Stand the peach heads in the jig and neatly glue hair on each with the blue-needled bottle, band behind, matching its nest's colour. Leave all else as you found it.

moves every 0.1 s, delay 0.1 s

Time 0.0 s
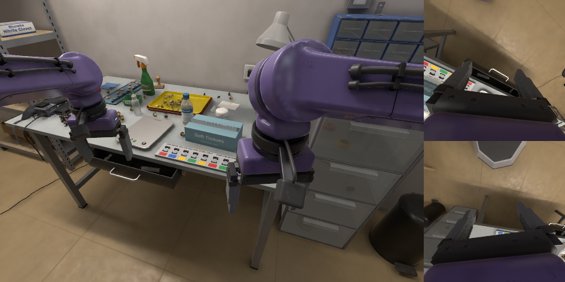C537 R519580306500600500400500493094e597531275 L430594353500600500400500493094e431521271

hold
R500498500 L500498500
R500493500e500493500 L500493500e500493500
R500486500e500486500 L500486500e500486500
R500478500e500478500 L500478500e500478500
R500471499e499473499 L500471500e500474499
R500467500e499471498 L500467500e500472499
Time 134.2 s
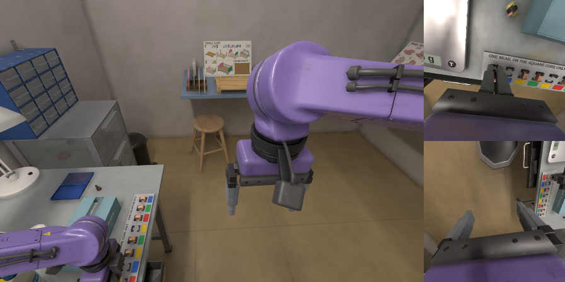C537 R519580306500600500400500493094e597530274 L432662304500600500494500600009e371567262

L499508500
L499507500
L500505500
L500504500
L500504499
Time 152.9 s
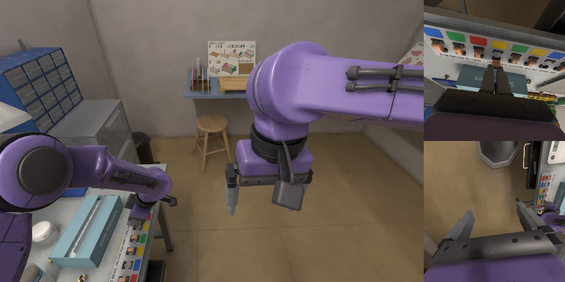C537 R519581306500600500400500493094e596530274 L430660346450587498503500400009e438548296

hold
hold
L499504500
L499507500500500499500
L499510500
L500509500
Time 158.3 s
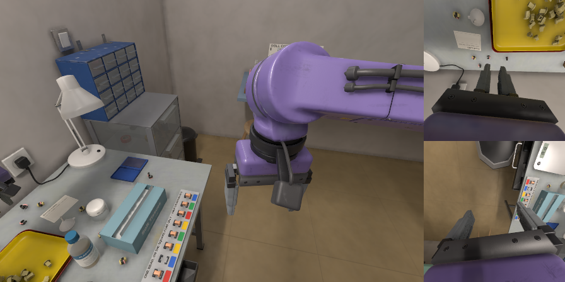C537 R519581306500600500400500493094e596530274 L351625337472595511461500408020e378543253

L499500499 B521502586
L499500499 B522502587
B522502587
B522502588
B521502588
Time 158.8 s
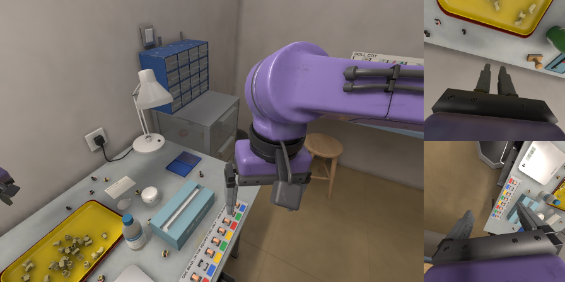C537 R518581306500600500400500493094e596530274 L351625337473595511461500408020e378543252

B521502585
B520502583
B520502578
B518502573
B517501567
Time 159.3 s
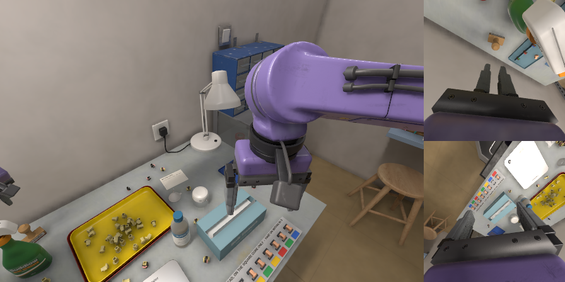C537 R518581306500600500400500493094e596530274 L351625337473595511461500408020e378543252

B514501561
L501499500 B513501554
R501499499 B511501546
B509501537
L501500501 B506501528
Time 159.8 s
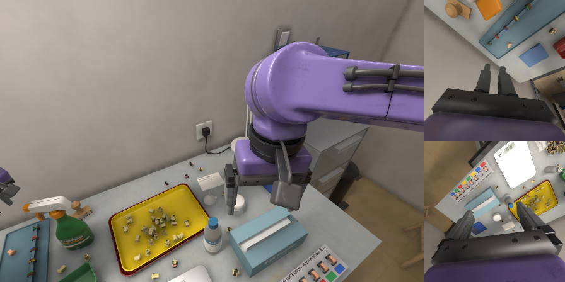C537 R518581306500600500400500493094e596530275 L351625337473595512461500408020e379543253

B504501519
R502500499 L502499500 B502501510
L502499501
hold
hold
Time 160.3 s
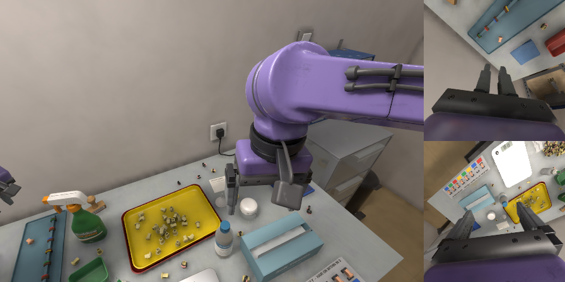C537 R519581306500600500400500493094e597530274 L351625337473595512461500408020e379543253

hold
hold
L495508498 B500500500
L490517497500499500500
L484532495
